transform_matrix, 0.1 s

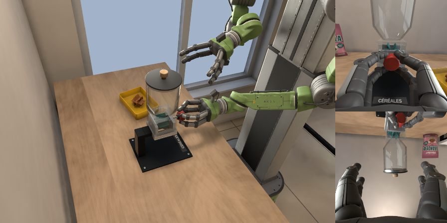R 416 14 1080, 91 16 -37, -17 98 0, 126, tips 18 -74 147, 18 74 147, -18 74 147, -18 -74 146. L 482 61 910, 100 -2 1, -2 -100 0, 9, tips 20 12 145, 18 -13 146, -18 -10 145, -18 12 145. Base. Camera 848 670 1559, -34 -67 -66, -91 41 5
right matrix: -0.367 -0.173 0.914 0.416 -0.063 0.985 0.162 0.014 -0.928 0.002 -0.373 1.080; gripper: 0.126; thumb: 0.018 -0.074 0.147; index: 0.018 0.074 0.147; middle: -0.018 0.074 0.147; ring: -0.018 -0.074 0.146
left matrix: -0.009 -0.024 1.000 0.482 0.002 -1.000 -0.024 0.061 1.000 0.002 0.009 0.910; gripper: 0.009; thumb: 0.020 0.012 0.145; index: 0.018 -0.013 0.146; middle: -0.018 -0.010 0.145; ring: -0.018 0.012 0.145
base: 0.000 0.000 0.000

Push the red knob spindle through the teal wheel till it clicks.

right matrix: -0.367 -0.174 0.914 0.416 -0.063 0.985 0.162 0.014 -0.928 0.002 -0.373 1.080; index: 0.018 0.073 0.146
left matrix: -0.006 -0.025 1.000 0.502 0.003 -1.000 -0.025 0.061 1.000 0.002 0.006 0.909; gripper: 0.000; thumb: 0.018 -0.012 0.131; index: 0.018 0.023 0.122; middle: -0.018 0.023 0.123; ring: -0.018 -0.024 0.123
